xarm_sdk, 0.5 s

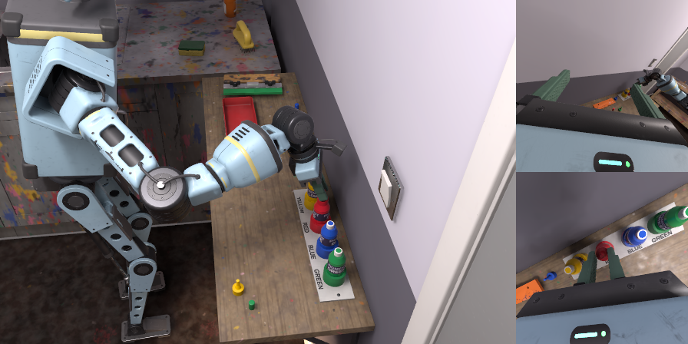R 539 -482 1035, 36 -14 -92, -36 -93 0, 21. L 472 211 1313, 68 -73 -11, -72 -68 13, 110. Base. Camera 178 -1293 1898, 18 72 -68, 97 -24 0
right.set_servo_cartesian([538.8, -481.7, 1035.0, 180.0, -22.7, -21.3])
right.set_gripper_position(162)
left.set_servo_cartesian([472.2, 210.7, 1313.2, 128.7, -80.2, 4.4])
left.set_gripper_position(850)
base.move(0.0, 0.0, 0.0)

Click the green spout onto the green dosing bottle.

right.set_servo_cartesian([523.7, -473.8, 1036.6, 179.9, -22.7, -21.3])
left.set_servo_cartesian([472.4, 210.7, 1312.6, 128.8, -80.1, 4.4])
